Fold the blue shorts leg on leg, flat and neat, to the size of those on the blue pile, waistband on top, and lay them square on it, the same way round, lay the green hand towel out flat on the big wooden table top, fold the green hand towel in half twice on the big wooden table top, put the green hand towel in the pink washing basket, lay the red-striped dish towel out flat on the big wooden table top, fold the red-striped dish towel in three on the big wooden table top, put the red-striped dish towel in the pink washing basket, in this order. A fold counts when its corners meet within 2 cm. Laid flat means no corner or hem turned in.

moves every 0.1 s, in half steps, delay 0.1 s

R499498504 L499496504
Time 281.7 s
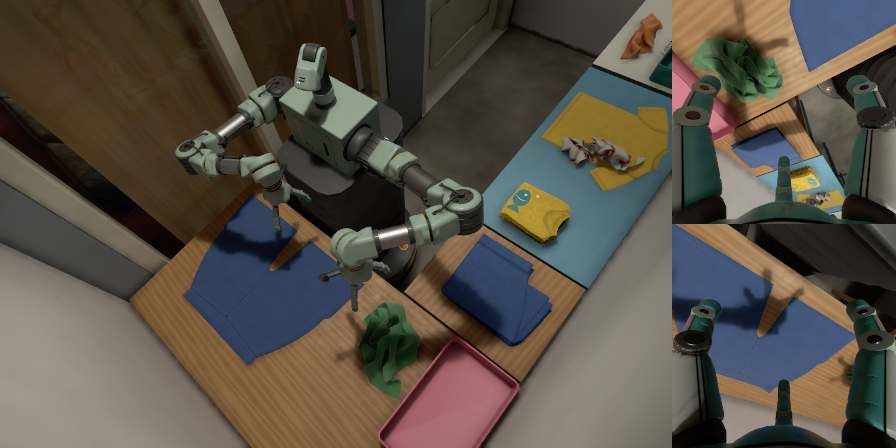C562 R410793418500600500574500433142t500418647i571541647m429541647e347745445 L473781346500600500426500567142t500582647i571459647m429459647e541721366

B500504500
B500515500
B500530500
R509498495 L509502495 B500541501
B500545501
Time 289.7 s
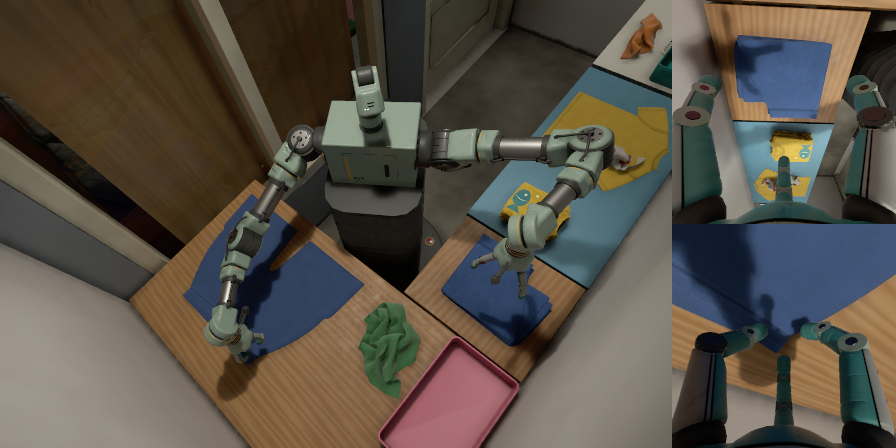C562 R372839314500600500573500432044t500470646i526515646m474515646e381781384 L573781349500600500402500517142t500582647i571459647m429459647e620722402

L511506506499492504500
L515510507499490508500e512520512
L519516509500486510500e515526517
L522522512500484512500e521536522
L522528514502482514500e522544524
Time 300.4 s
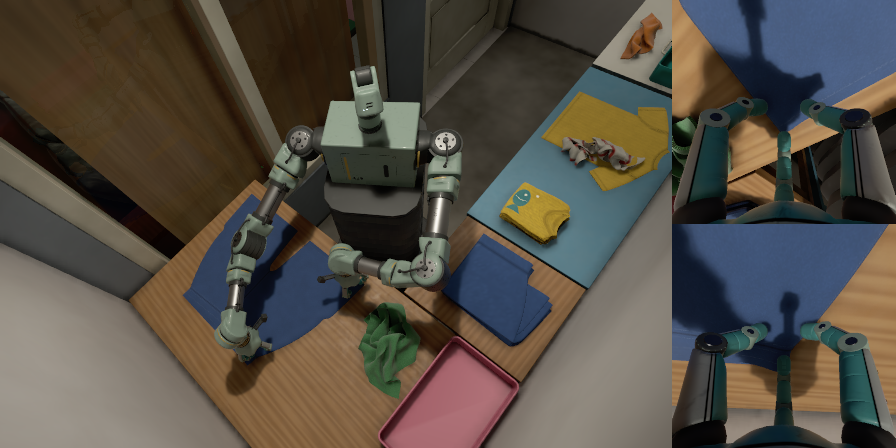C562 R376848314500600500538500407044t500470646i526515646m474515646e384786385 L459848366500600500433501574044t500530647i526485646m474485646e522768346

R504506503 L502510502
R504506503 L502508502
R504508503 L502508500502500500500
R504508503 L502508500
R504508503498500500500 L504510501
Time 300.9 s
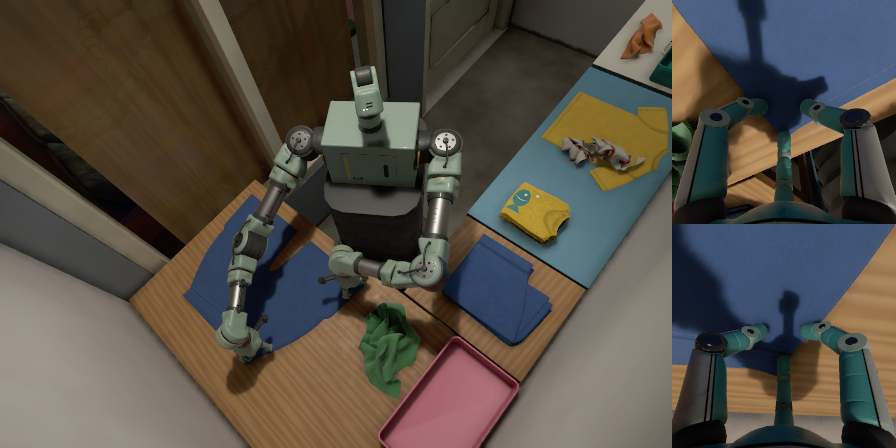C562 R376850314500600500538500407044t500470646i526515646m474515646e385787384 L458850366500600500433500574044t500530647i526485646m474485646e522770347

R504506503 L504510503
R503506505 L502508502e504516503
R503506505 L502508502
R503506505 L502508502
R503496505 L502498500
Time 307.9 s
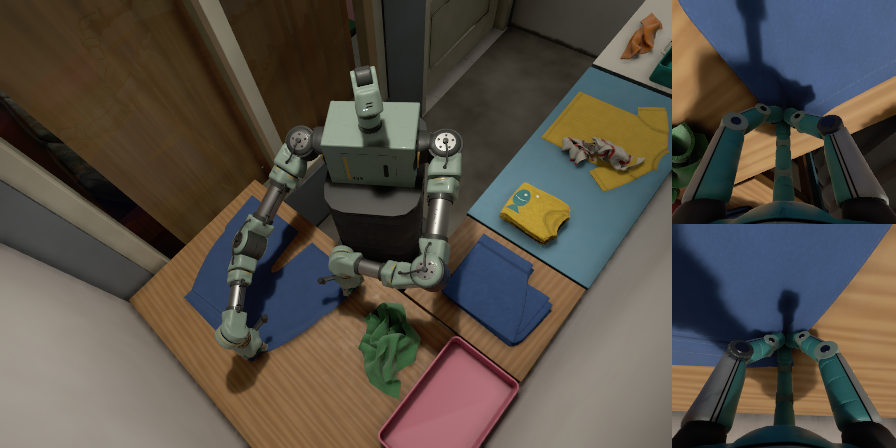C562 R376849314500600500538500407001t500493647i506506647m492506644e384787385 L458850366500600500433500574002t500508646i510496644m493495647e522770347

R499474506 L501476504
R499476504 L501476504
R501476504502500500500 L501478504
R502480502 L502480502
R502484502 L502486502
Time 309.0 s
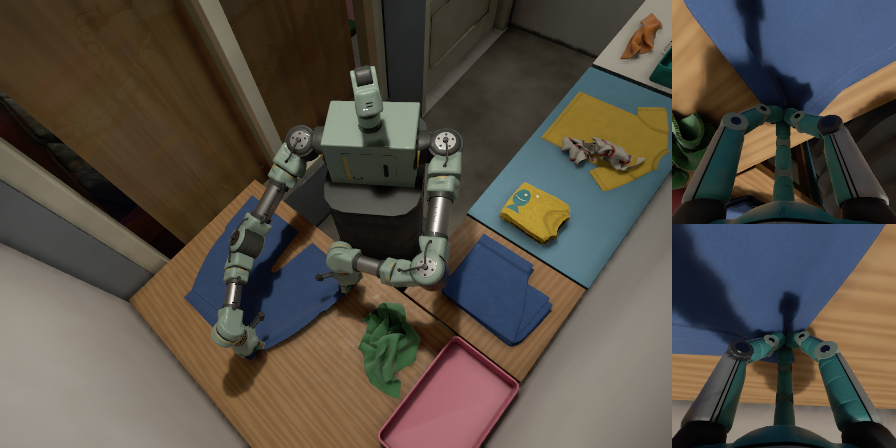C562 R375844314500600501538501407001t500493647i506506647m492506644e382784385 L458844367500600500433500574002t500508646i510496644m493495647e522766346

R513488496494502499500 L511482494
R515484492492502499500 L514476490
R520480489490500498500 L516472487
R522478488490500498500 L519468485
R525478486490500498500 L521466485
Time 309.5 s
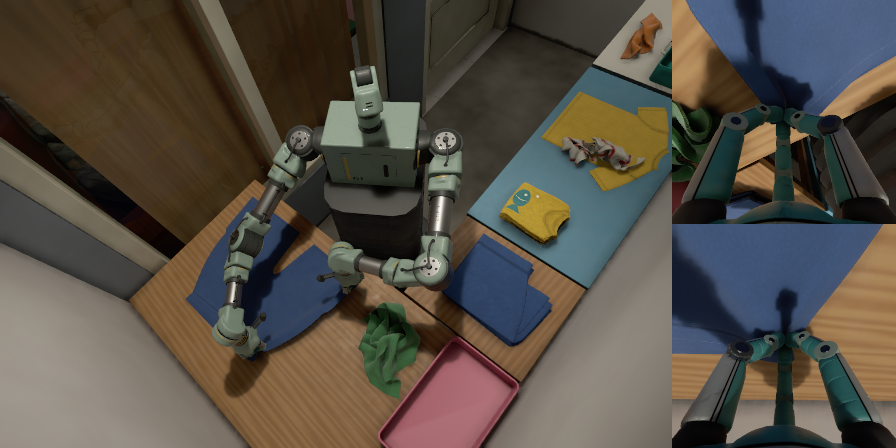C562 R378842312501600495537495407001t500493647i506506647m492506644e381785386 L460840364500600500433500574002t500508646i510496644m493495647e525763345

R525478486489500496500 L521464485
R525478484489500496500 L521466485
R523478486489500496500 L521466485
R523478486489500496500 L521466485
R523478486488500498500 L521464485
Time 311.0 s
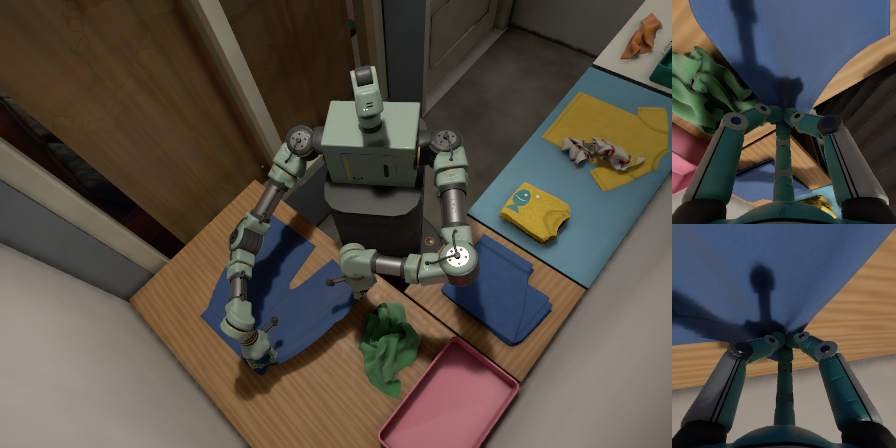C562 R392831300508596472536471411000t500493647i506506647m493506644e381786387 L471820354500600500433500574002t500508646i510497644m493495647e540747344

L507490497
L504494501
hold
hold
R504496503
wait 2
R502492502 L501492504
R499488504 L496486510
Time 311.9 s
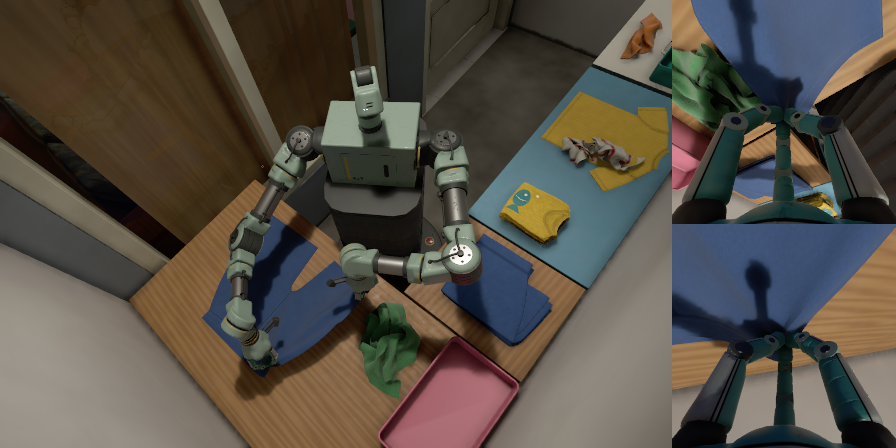C562 R393830300509595470536469412000t500493647i506506647m493506644e381786387 L472818353500600500433500574002t500508646i510497644m493495647e540746344

R495480507 L489476514
R492476513498500502500 L483466519
R489470516 L478458525
R487468518496498499500 L473452530
R485466520 L470452533
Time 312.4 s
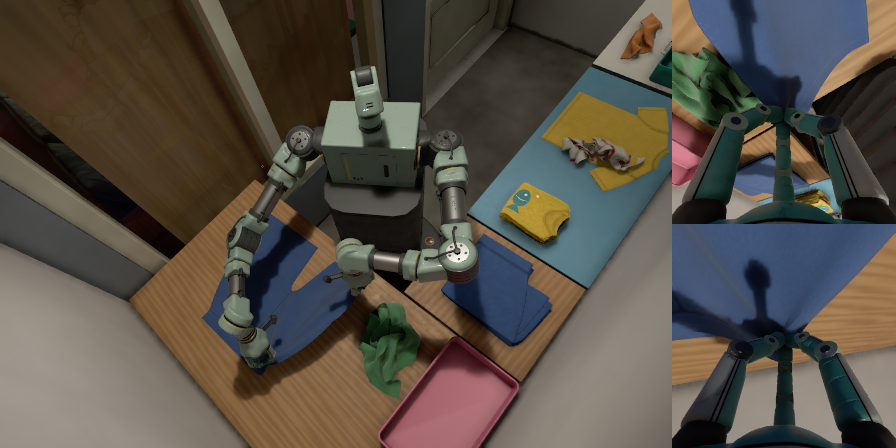C562 R391826301509595469536468412000t500493647i506506647m493506644e378785389 L468812356500600500433500574002t500508646i510497644m493495647e536741344

R483468519496500499500 L468454533498500500500
R482470521 L468456535e458484507
R480472523498500500500 L468460535500500500500e464486506
R480472525 L465460537504500503500
R478472525 L463462538
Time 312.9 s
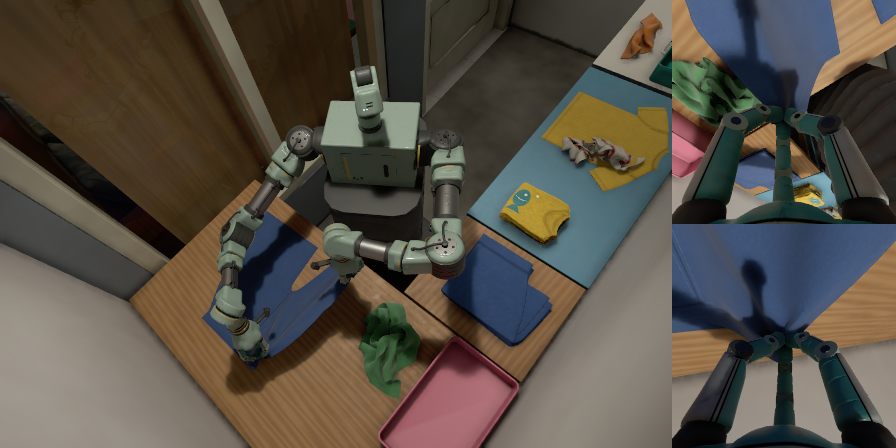C562 R386820306509594468536466413000t500493647i506506647m493506644e372783393 L461803363500600500433500574002t500508646i510497644m493495647e528737346

R477474527 L463464540503500505500
R475474528 L460466542503500505500
R473476528 L460468542503500505500
R473478528 L458470544503502505500
R473480530 L460474544505500505500
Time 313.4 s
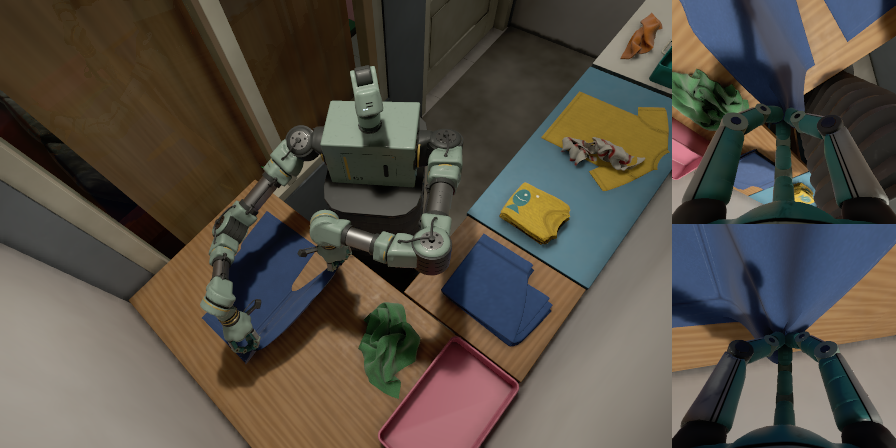C562 R380815311510594467536466413000t500493647i506506647m493506644e367781398 L452796372497600502433496574002t500508646i510497644m493494647e519734348

R473484530 L460478544505500505500
R473484530 L460482544505500505500
R473486528 L458484544505500505500
R473486530 L458484544505500507500
R473488530 L458484544505500507500
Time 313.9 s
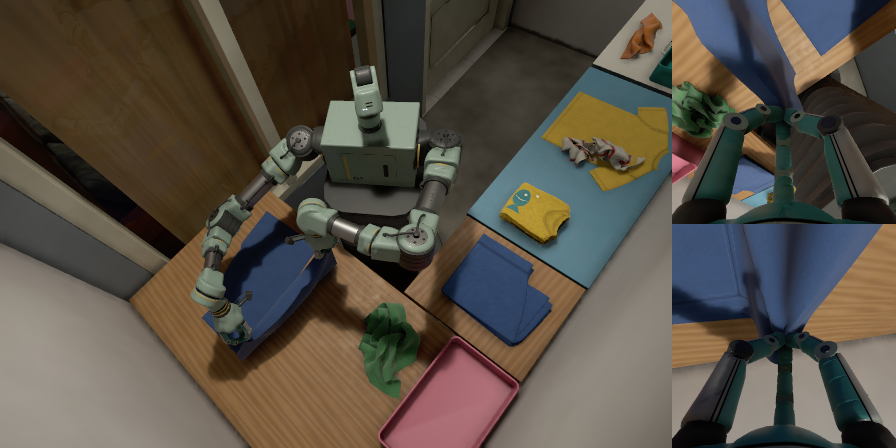C562 R374813317510594467536466413000t500493647i506506647m493506644e362779404 L442792381494600506433491574002t500508646i510497644m493495647e510733351

R472490532 L458486544505500507500
R473490530 L456488545505500507500
R473490528 L458490544505500507500
R477492527 L463492538505500505500
R482494521 L472494532503500505500
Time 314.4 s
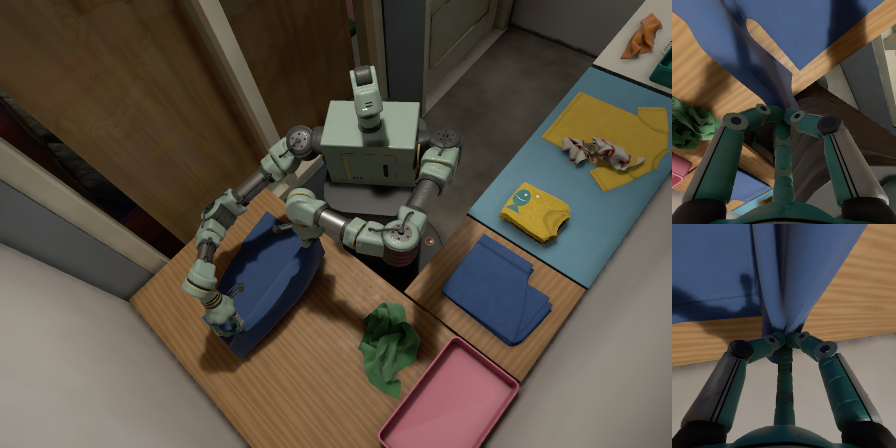C562 R367811323510594467536466413000t500493647i506506647m493506644e358778410 L432790390489599510434486574002t500508646i510497644m493494647e501734355

R487496516 L480496525
R492496511 L489496516502500502500
Le494512501
hold
hold
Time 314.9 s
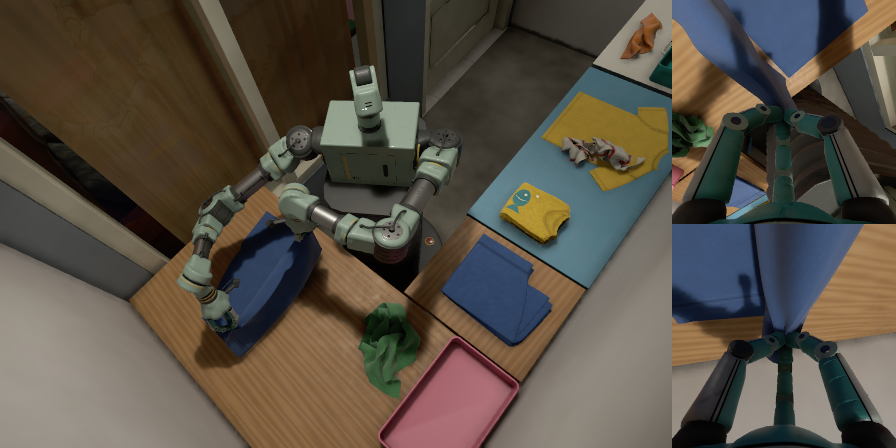C562 R365811326510594468536466413000t500493647i506506647m493506644e356778412 L428790394488599512434483573002t500508646i510497644m493494647e498736356

hold
hold
hold
hold
R502496500
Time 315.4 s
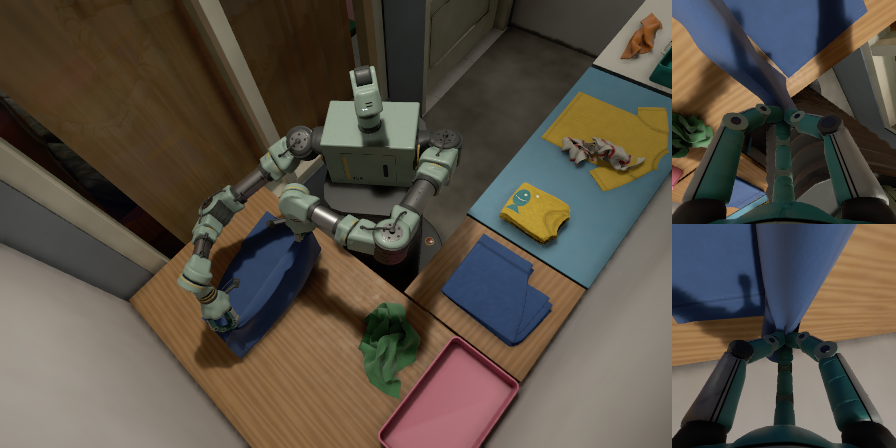C562 R365811326510594468536466413000t500493647i506506647m493506644e356778412 L428790394488599512434483573002t500508646i510497644m493494647e498736356

hold
hold
hold
hold
hold
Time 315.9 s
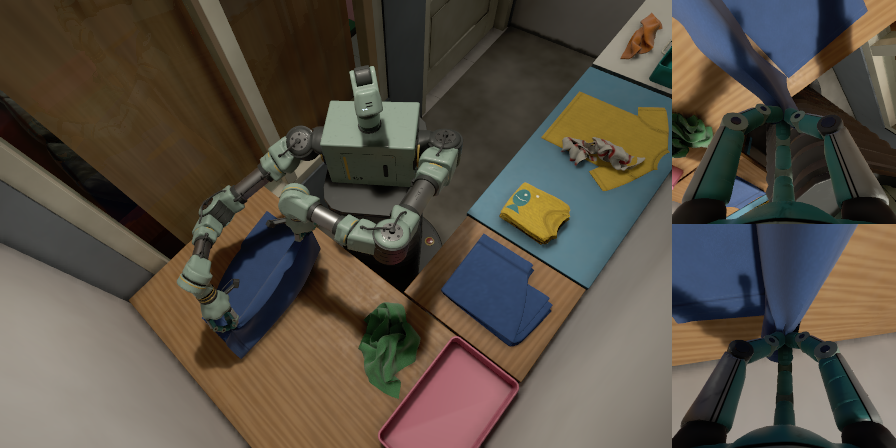C562 R365811325510594468536466413000t500493647i506506647m493506644e357778411 L428790394488599512434483573002t500508646i510497644m493494647e498736356

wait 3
R504496501 L504498501
R511496496 L508498499 B500499497
R520496489500498500500 L513498496500498500500 B500498493
R529496483500494500500 L519496493500496500500 B501497489
R536498478 L522496490500494500500 B501497487
R543496473500492500500 L526496488500492500500 B501496485
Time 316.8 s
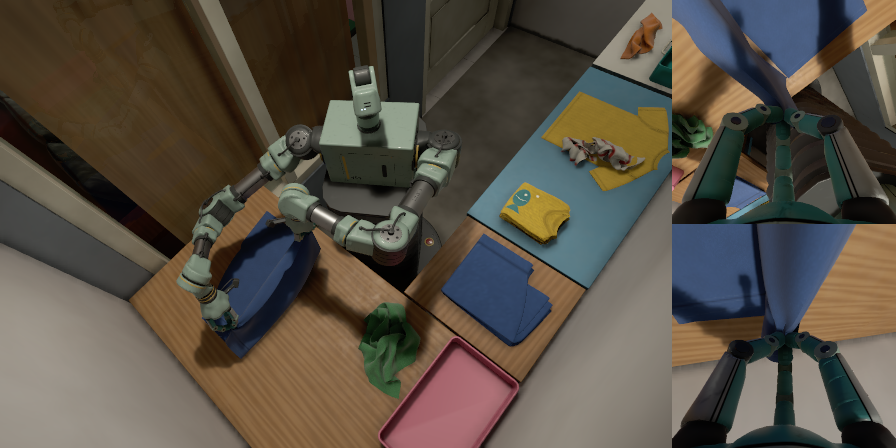C562 R364811326510594468536466413000t500493647i506506647m493506644e356778412 L428789394488599512435483574002t500508646i510497644m493494647e497736355

R502498500500500500500 L502498500500500500500
hold
hold
R502496502
hold
hold
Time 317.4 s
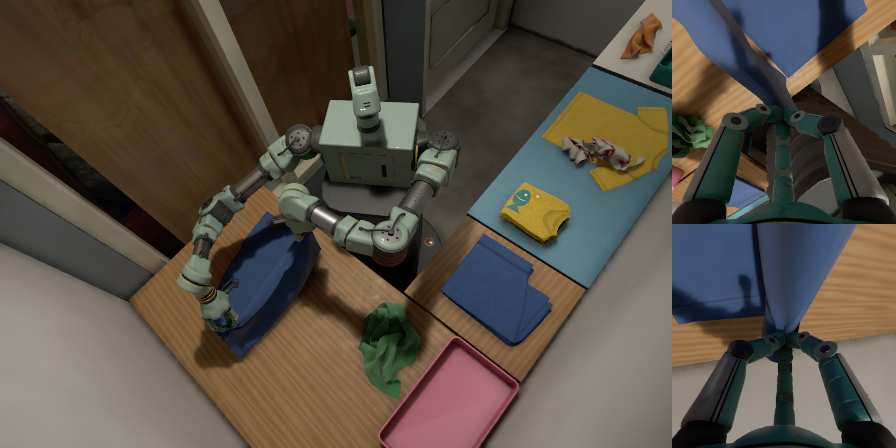C562 R364811326510594468536466413000t500493647i506506647m493506644e356778412 L428790394488599512434483574002t500508646i510497644m493494647e497736355

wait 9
R504496501
R507496497 L504498499 B500500498
R514496490500498500500 L507498495500498500500 B499499495
R519496483500496500500 L512498490500496500500 B498499492
R526496476500494500500 L516496489500494500500 B498499489
R533496471500494500500 L521496485500494500500 B498499486
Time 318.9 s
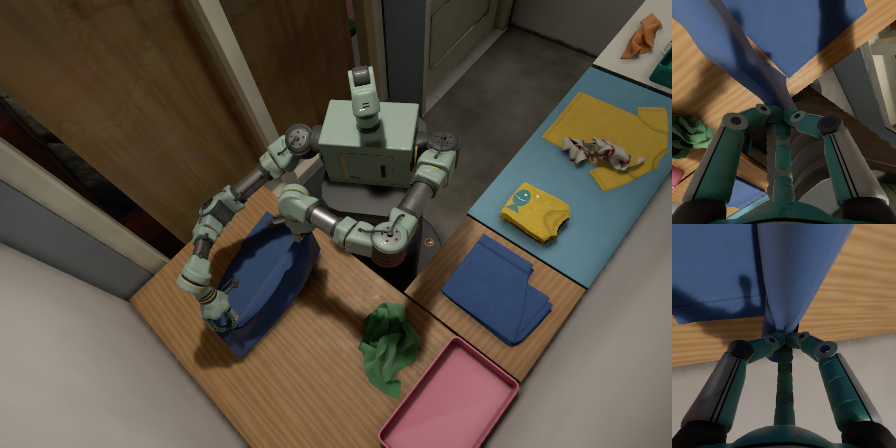C562 R364811326510594468536467413000t500493647i506506647m493506644e357778412 L427790394488599512434483574002t500508646i510497644m493494647e496736354

R543496463500492500500 L524496480500492500500 B497498483
R546496455498492502500 L527498474500492500500 B496498481
R551496452498490502500 L527498472500490500500 B496498479
R555496448498490500500 L529496472500490500500 B496498477
R558494445500488500500 L531496471500488500500 B496498476
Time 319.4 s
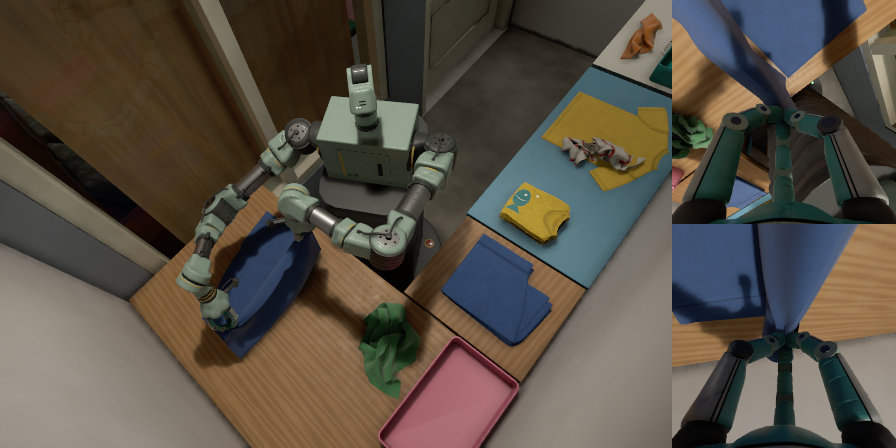C562 R364811326510594468536466413000t500493647i506506647m493506644e360778413 L427790394488599512435483574002t500508646i510497644m493494647e495736352

R558496443500490500500 L532496469500488500500 B496498476
R558496445500488502500 L532498469498488500500 B496497477
R556496447500490502500 L530498468498490500500 B496497477
R553496450498490500500 L527498472500490500500 B497498478
R548494453498492500500 L527496474500490500500 B497498480
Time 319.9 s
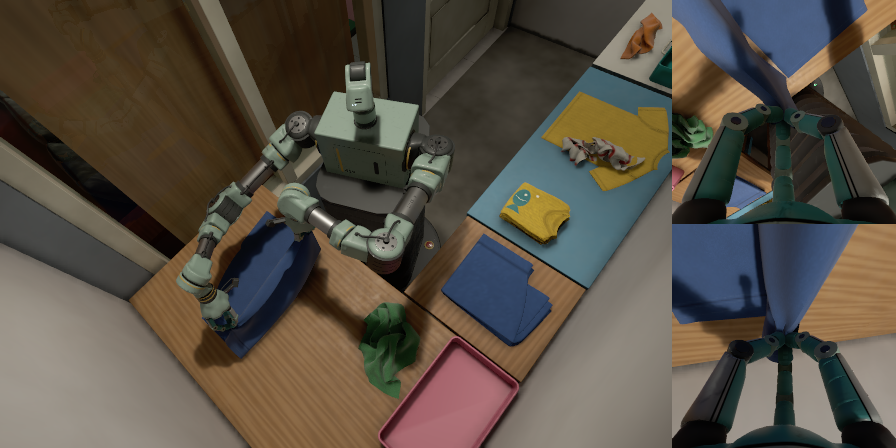C562 R364811326510594468536467413000t500493647i506506647m493506644e364777413 L427790394488599512435483574002t500508646i510497644m493494647e494736350

R546496457498492500500 L526496476500492500500 B497498482
R541496462500492500500 L522496479500492500500 B497498485
R533494471500494502500 L519496485500494500500 B498499487
R526496478500496502500 L514498488 B498499490
R519496485 L512498492500498500500 B499500494
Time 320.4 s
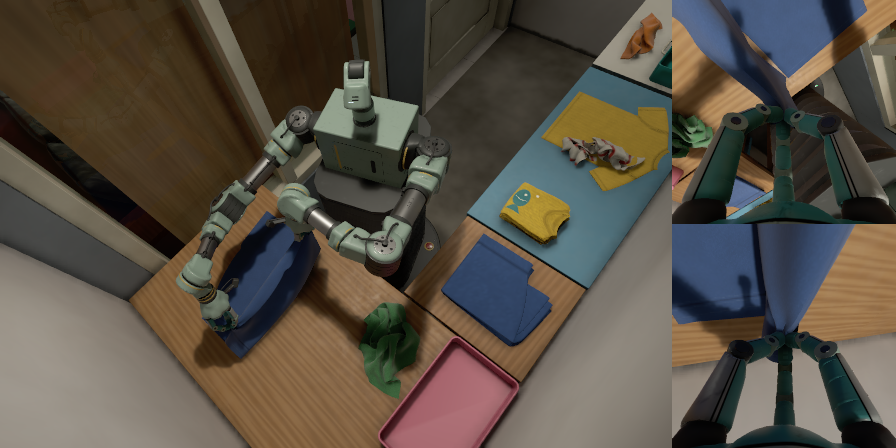C562 R364811326510594468536466413000t500493647i506506647m493506644e368774412 L428790394488599512435483574002t500508646i510497644m493494647e493737348

R511496494500498500500
R509496497 B500500498
R511496498500498500500 L508496499500498500500 B501499496
R517496495 L512496498 B502498493
R526496488500496500500 L519496497500496500500 B502497491
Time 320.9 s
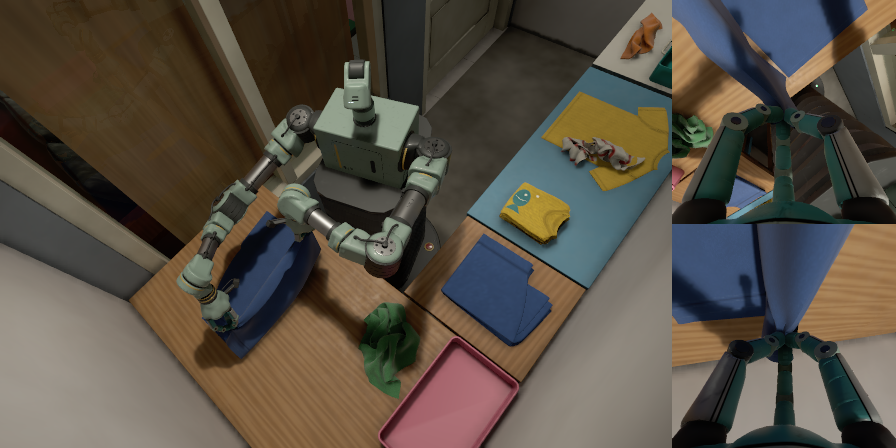C562 R364811326510594468536466413000t500493647i506506647m493506644e369774412 L428790394488599512435483574002t500508646i510497644m493494647e492737348

R536498482500494500500 L523498494500494500500 B502497488
R546496477500492500500 L530498493500492500500 B503496485
R553496474500492500500 L534498490500492500500 B504496483
R558496469500492500500 L537498486500492500500 B504495481
R563496466500492500500 L539498484500492500500 B504495479
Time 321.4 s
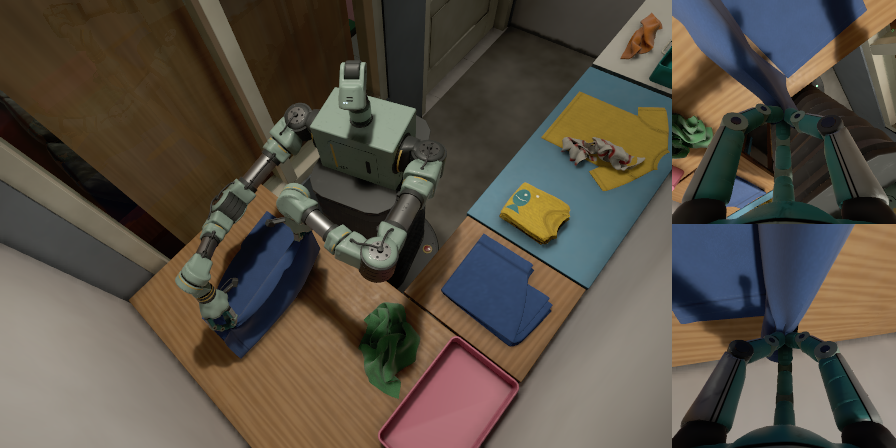C562 R363811326510594468536467413000t500493647i506506647m493506644e369773413 L427790394488599512435483574002t500508646i510497644m493494647e489737344

R567496465498490500500 L543496485500490500500 B504494478
R569496463498490500500 L545496487500490500500e540514480 B505494477
R573496462498488500500 L547496486500488500500e542512481 B505494476
R574496460500488502500 L545498485500488500500 B505494475
R574496460500488502500 L547498484500488500500 B504494475
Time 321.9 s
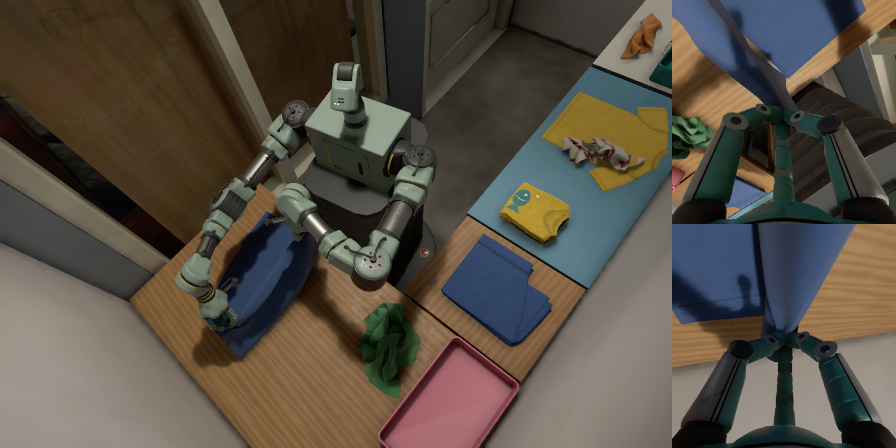C562 R363811326510594468535466413000t500493647i506506647m493506644e369772413 L427790394488599512435483574002t500508646i510497644m493494647e484738339

R573494462500490500500 L547498486500490500500 B505494476
R571496463500490500500 L545496485500490500500 B505494477
R567496465500490500500 L543496485500490500500 B505494478
R563498466500490500500 L539498486500490498500 B504495479
R558496471498492500500 L536498490498492498500 B503495481
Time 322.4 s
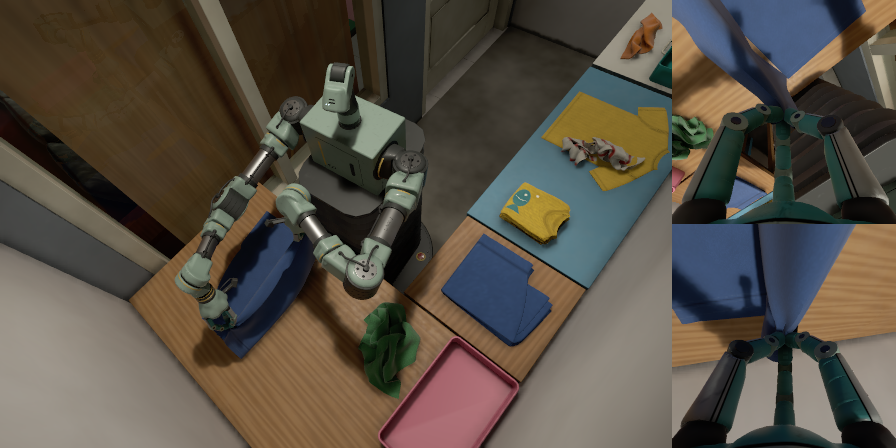C562 R363811326510594468535467413000t500493647i506506647m493506644e372770413 L427790394488598512435483574002t500508646i510497644m493494647e479739334

R553496474498492500500 L534498492498492500500 B503496483
R546496479 L530496493500494500500 B503496486
R537496484500494500500 L523496494500494500500 B503497488
R531498487 L519498493 B502497491
R522496491500496500500 L515498496500496500500 B501499493
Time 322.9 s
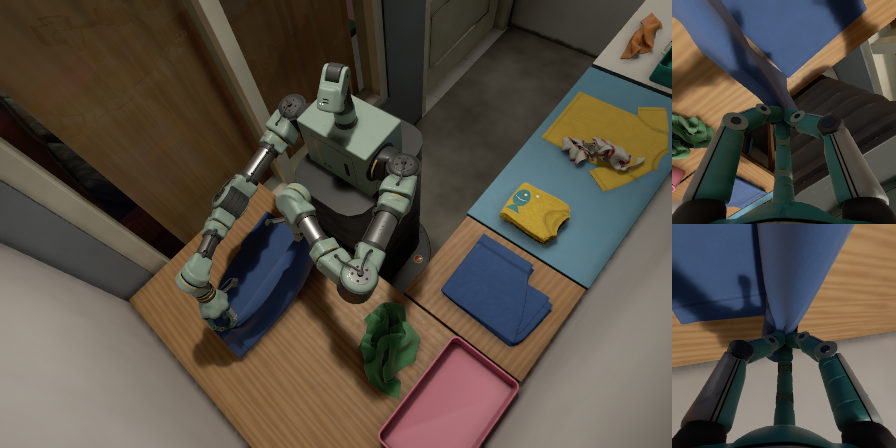C562 R363811326510594468535466413000t500493647i506506647m493506644e373768413 L427790394488599512435483574002t500508646i510497644m493494647e476739332

R515496496
hold
hold
hold
hold
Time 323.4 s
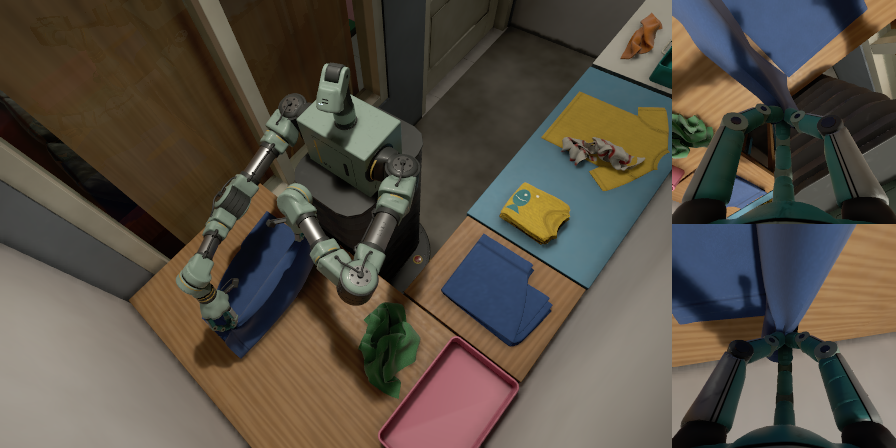C562 R364811326510594468535466413000t500493647i506506647m493506644e374768413 L428790394488599512435483574002t500508646i510497644m493494647e476739332

hold
hold
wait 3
R499498508 L495498507
R496498511 L490498512502500502500
R489498516498500498500 L480498521503500505500
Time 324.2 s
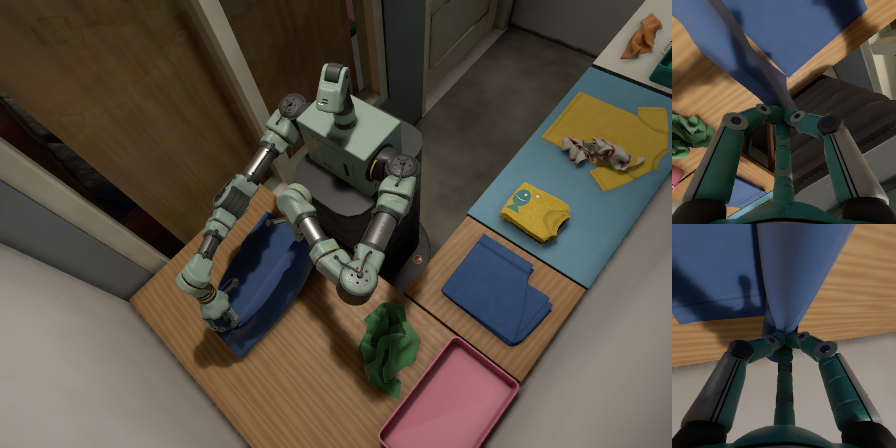C562 R363811326510594468535466413000t500493647i506506647m493506644e374768413 L427790394488598512435483574002t500508646i510497644m493494647e475740332

R484498522 L473500530505500507500
R480500525497498495500 L463502536507500507500
R479502529497498495500 L459504540509498508500
R477504529497498493500 L457506539509498510500
R477504529497498495500 L457508539509498510500
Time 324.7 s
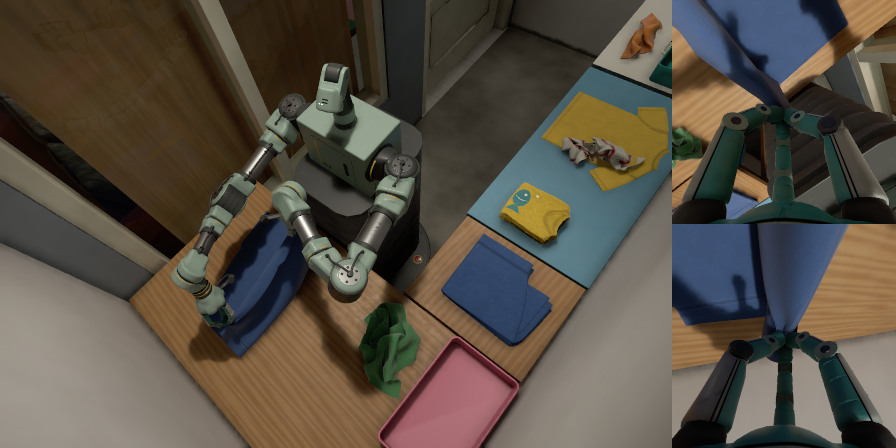C562 R359812331513593466535464414000t500493647i506506647m493506644e369771418 L419791401483597517435476572002t500508646i510497644m493494647e468743335

R477506527497498495500 L459510540507498509500
R477506527497498495500 L459512540509498510500
R477506527 L459512540509498510500
R477506527497498495500 L459514538509500510500
R477508527497498495500 L459514538509500510500
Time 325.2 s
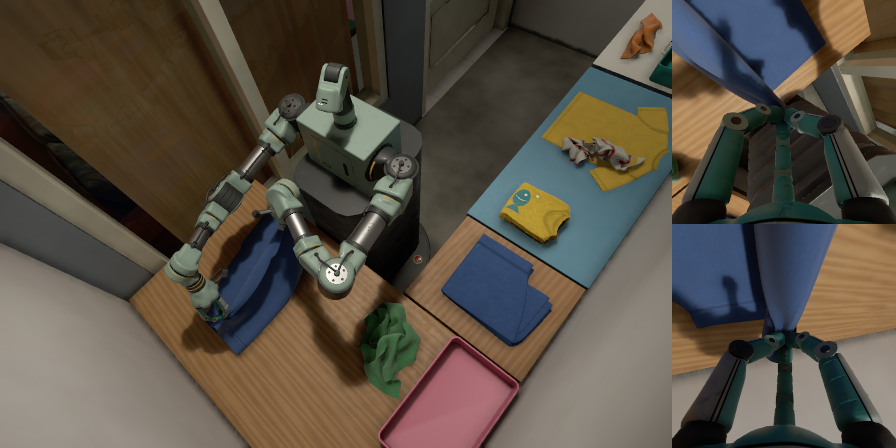C562 R354814335517592464535461415000t500493647i506506647m493506644e364774423 L409794410476594523436467570002t500508646i510497644m493494647e460749338

R475510526 L461516536508500512500
R477510527497500495500 L461518538508498512500
R477510527 L463520536509500510500
R477512527496500497500 L463522536509500510500
R475514526 L463524536509500510500
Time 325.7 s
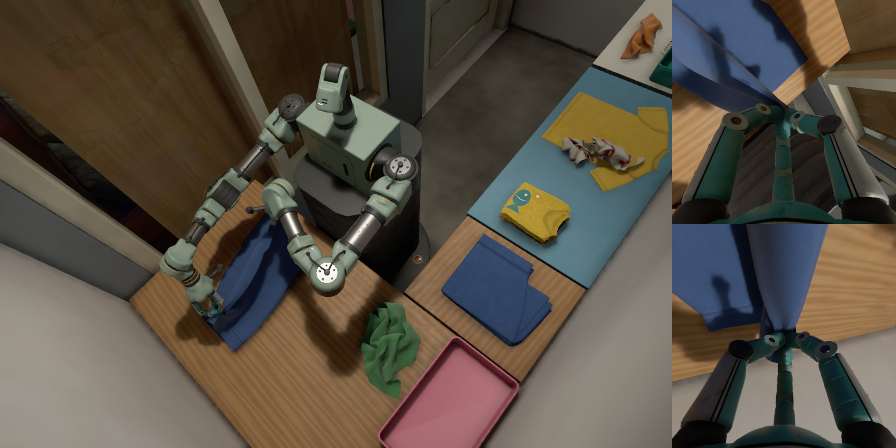C562 R348817341520591463534458416000t500493647i506506647m493505644e360778428 L400798418469591529439458567002t500508646i510497644m493494647e454756342

R475516526496500499500 L463528536509500510500
R478518525496500497500 L464530534509500510500
R477520527496500497500 L464532532509500510500
R480520525496500497500 L466534533509500510500
R480520523496500499500 L468536531508500512500
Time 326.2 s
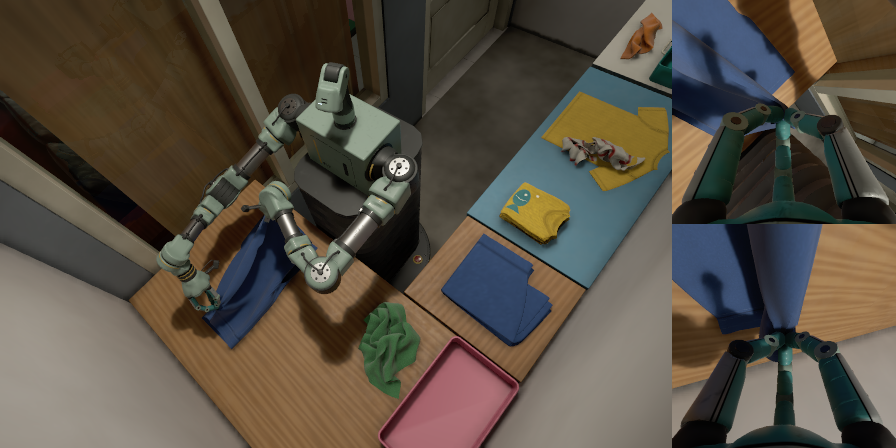C562 R342822346521589460534455417000t500493647i506506647m493505644e357782433 L391805425464587534442450564002t500508646i510497644m493494647e449765347

R480522521496500499500 L471536530508500512500
R483522519496500499500 L471538528507498509500
R483522519 L473538526505500507500
R485524520496500499500 L475540526503500505500
R485526518 L476542524503500505500
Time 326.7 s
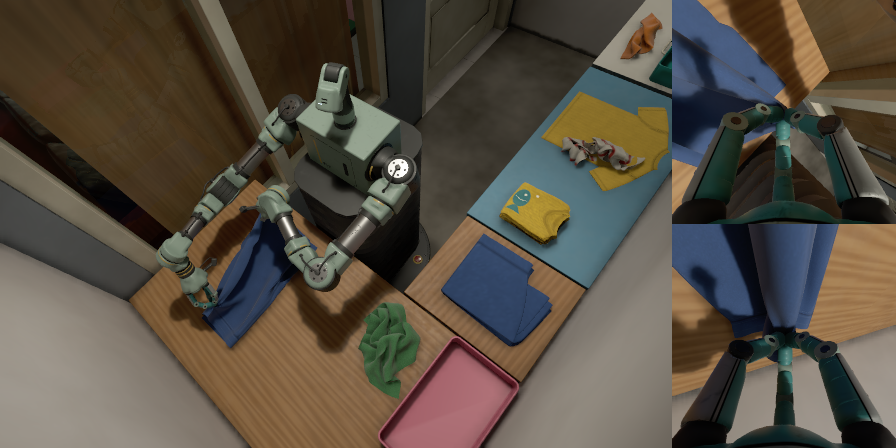C562 R338827350522588458533453418000t500493647i506506647m493505644e356785438 L384814431459583538445444562002t500507646i510497644m493494647e447775351

R487526518 L476542522503500505500
R487528516498502498500 L478546523503500505500
R487530516 L481548519503500505500
R487530514 L481550519503500505500
R490526512498500500500 L483546517503500505500
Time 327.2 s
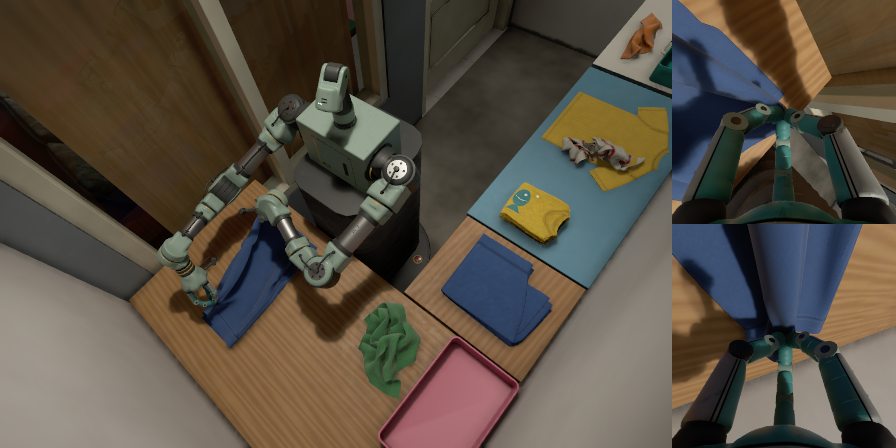C562 R334834353523587457532451419000t500493647i506506647m493505644e356788440 L379824435457581540447441561002t500507646i510497644m493494647e446782355

R494524511 L485542516
R496520510498500500500 L490532511
R499514506 L495524507502500502500
L499512504
L502504502
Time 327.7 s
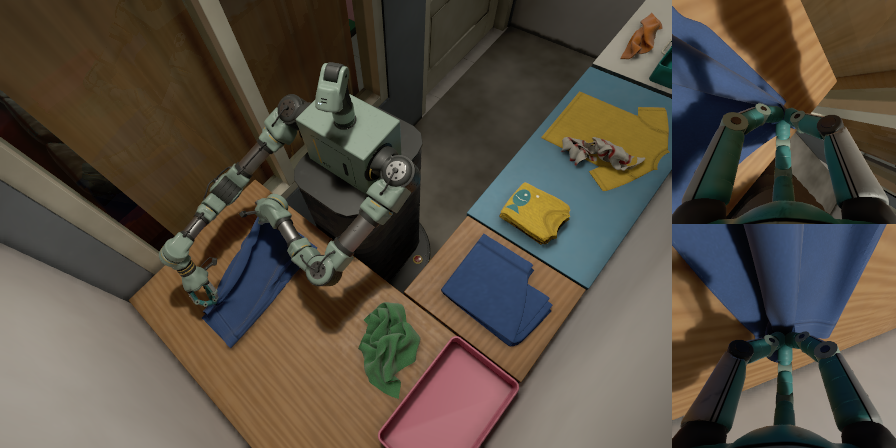C562 R332839355523587456532451419000t500493647i506506647m493505644e356790441 L376832438455579541448439560002t500507646i510497644m493494647e446790359

R504496501
hold
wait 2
R504498503498500500500 L502502502
R504502503 L500508502
R502508502498500498500 L497516504
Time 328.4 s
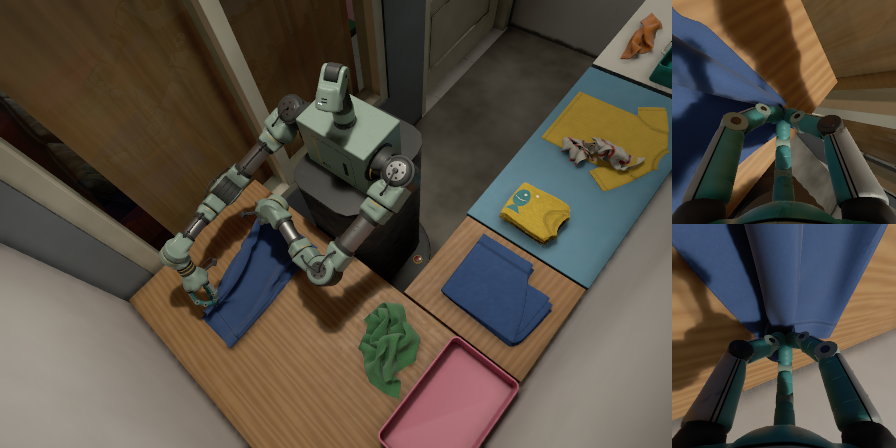C562 R332840355523586456532450420000t500493647i506506647m493505644e356791441 L376833438455579541448439560002t500507646i510497644m493494647e446791360

R502510502498500498500 L495520505
R502512502497498495500 L493524505500498498500
R502512502 L493526505498498498500
R501512504497500495500 L495526505
R502512502499500496500 L495526505
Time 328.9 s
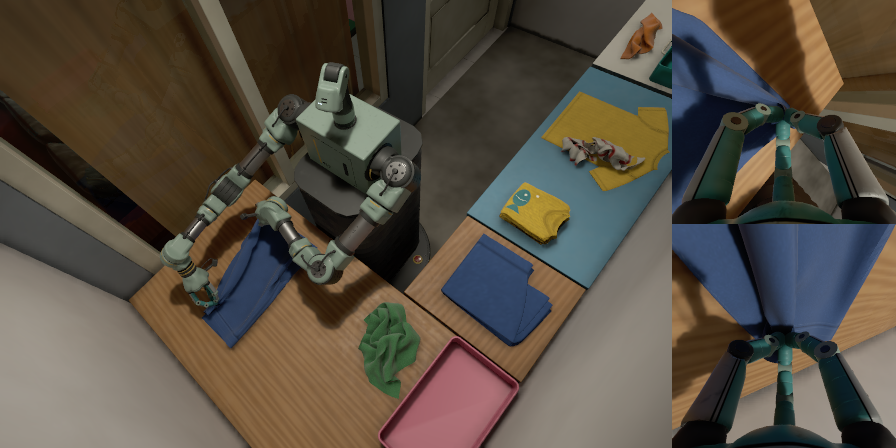C562 R332843355526585454532448421000t500493647i506506647m493505644e357791440 L374839439456580540447440560002t500507646i510497644m493494647e446794362

R502512502499500496500 L493526505
R502512502498498498500 L493526505
R502510502496500497500 L493524505498500500500
R501510504496500497500 L493524505
R504508503 L495520505
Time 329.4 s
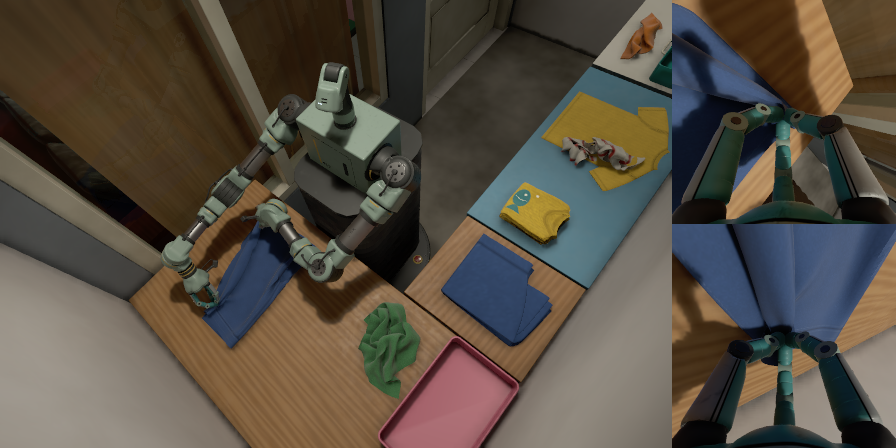C562 R331846355529584453530446422000t500493647i506506647m493505644e358790438 L372844440456580540447441560002t500507646i510497644m493494647e446796365

R504506503498500498500 L498516502
L500508502500500498500
R504498503
hold
hold
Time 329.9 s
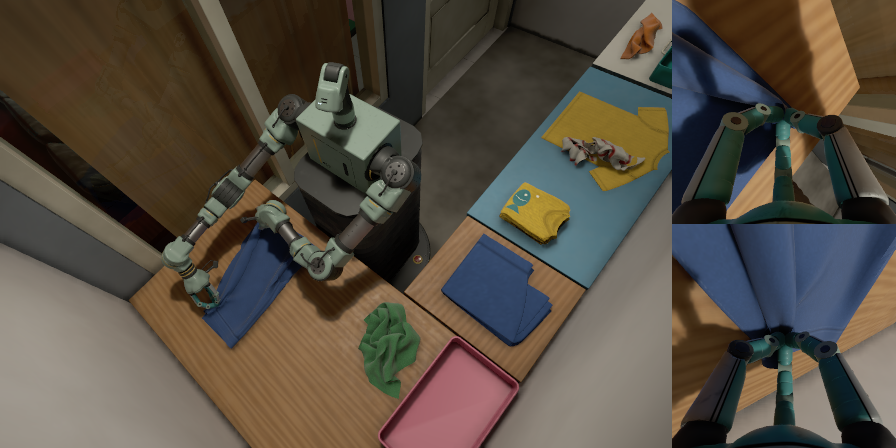C562 R331848355530583452530445422000t500493647i506506647m493505644e358790437 L371848440457581540446441560002t500507646i510497644m493494647e445798366

L504496501
Rt500527480i468479469m527483477 Lt500475483i473513478m531520472
R508496503500500498500t500516488i478485480m517488486 L504496499500500502500t500485490i481508487m521514482
Rt500494497i501498494m497500498 Lt500506498i500497498m499501495
R508494503t500481499i518509499m483509502 Lt500521500i514489502m483492499
R505492505502500500500t500477500i521512500m480512503 L502496502t500523501i517488502m481490500
Rt500480502i520512503m481511504 Lt500519502i517489504m481489503
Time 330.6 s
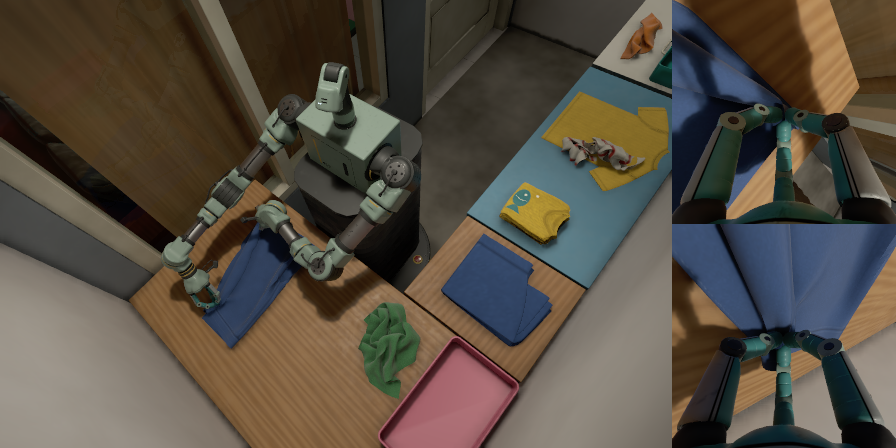C562 R331847355531582453529444422017t500482645i513507644m486508644e358789437 L371847440456581540446441560019t500519645i515491644m486492644e445798366

R501492508t500491501i510506501m491505502 L499494504t500507501i508495502m491495502
R501492508t500499501i503502501m497501501 L497492506i502499501
R498490510t500501500 L495492507t500499500
R496488511t500503499i497498499m503498499 L492490509m501500500
R493486515t500506498i491495497m508495497 L492488511
